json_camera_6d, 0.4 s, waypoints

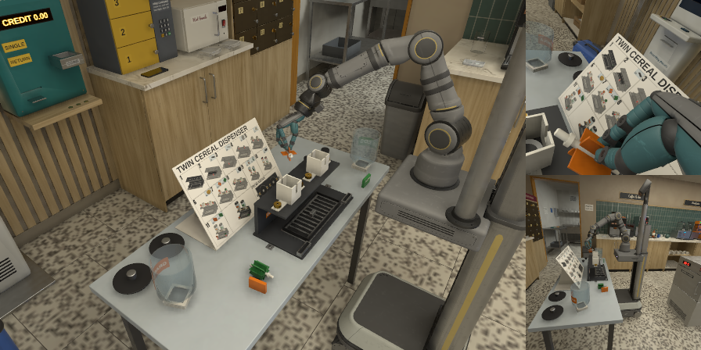R 80 -92 1205, 3 97 23, -100 2 4, 0, tips 12 32 104, 18 42 105, 3 45 105. Base. Camera 887, -1 -82 -57
{"arm": {"position": [0.080, -0.092, 1.205], "rotation": [-0.033, 0.230, -0.973, -0.999, 0.024, 0.040], "gripper": 0.000, "thumb": [0.012, 0.032, 0.104], "index": [0.018, 0.042, 0.105], "middle": [0.003, 0.045, 0.105]}, "base": [0.000, 0.000, 0.000]}

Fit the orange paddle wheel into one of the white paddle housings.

{"arm": {"position": [0.082, -0.063, 1.148], "rotation": [0.481, 0.316, -0.818, -0.877, 0.150, -0.457], "gripper": 0.000, "thumb": [0.014, 0.044, 0.100], "index": [0.017, 0.038, 0.104], "middle": [0.004, 0.042, 0.103]}, "base": [0.000, 0.000, 0.000]}
